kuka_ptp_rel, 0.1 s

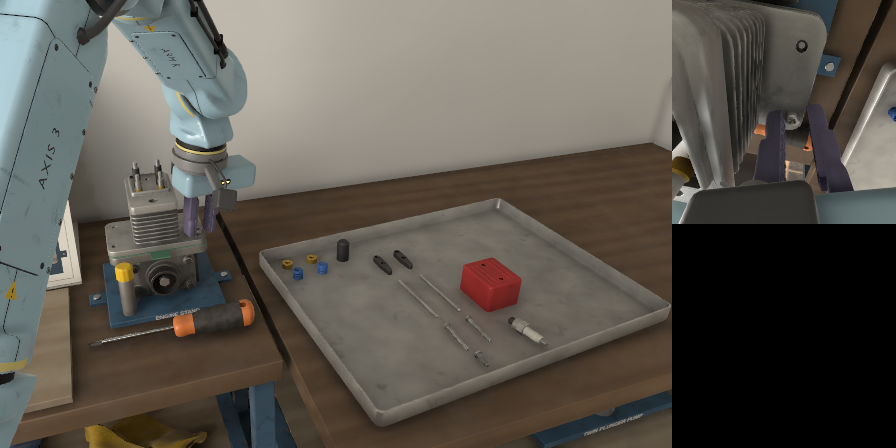R joints 32 36 3 94 -8 61 -72, 539 -242 103, 4 14 -99, 36 -93 -12, 17. Torso joints 476. Base. Camera -201 -146 507, 81 -33 -48, -36 -93 3

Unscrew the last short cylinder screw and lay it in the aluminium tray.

PTP_REL {A1 -2.15, A2 0.46, A3 -3.17, A4 -0.74, A5 1.84, A6 1.50, A7 9.82}
